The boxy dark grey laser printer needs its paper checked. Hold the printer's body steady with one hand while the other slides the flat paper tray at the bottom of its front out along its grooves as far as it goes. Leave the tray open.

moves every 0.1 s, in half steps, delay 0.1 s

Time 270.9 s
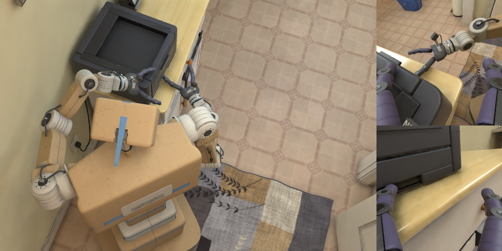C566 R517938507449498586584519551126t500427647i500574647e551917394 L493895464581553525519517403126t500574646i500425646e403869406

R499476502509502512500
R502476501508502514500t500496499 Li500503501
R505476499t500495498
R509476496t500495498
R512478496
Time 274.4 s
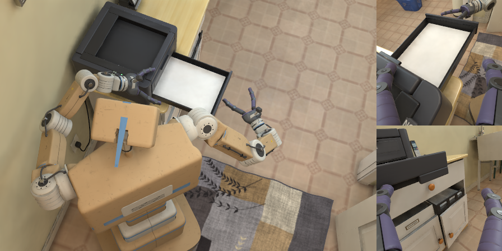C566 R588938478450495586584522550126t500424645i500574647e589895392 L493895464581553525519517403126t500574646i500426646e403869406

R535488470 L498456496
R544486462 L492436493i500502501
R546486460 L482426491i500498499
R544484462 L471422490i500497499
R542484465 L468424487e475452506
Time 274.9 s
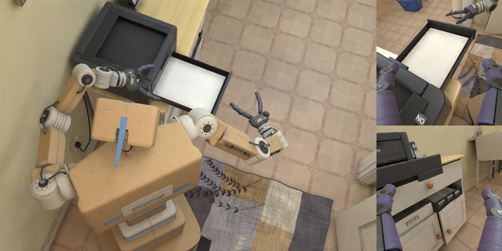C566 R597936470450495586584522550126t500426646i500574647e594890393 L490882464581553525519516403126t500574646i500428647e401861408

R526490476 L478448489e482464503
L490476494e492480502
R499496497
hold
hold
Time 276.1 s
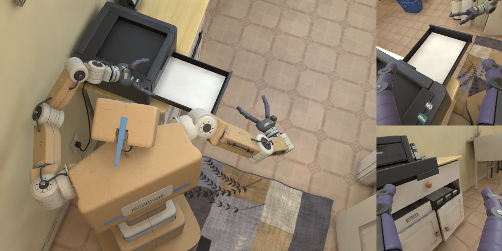C566 R602934467450495586584522550126t500426646i500574647e595888394 L487874463581553524519515403126t500575646i500426647e398857408

done
